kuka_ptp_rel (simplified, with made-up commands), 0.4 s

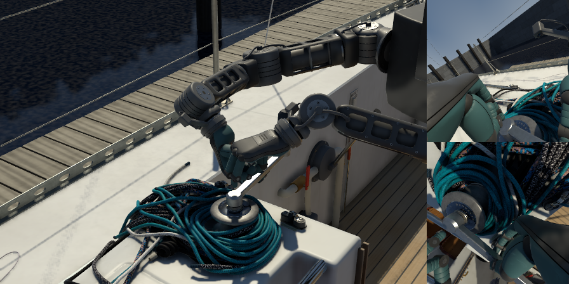R joints 84 26 -74 53 127 -85 101, 643 -52 339, -24 97 -5, 3 -4 -100, 7, tips 15 37 123, 21 60 125, 4 58 124, -13 56 121. L joints 86 17 -73 70 51 -55 41, 737 -20 363, 29 -19 -94, -89 30 -33, 0, tips 21 -44 80, 18 -48 125, 6 -44 74, -10 -40 66. Torso joints 270. Base. Camera 1471 832 1056, -55 -69 -47, -78 63 -2

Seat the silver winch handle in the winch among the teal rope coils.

R: PTP_REL {A1 -0.01, A2 0.03, A3 0.01, A4 0.06, A5 0.00, A6 0.01, A7 0.03}
R: GRIP(0.0)
L: PTP_REL {A1 -1.45, A2 0.52, A3 -0.35, A4 0.80, A5 -1.30, A6 0.92, A7 0.77}
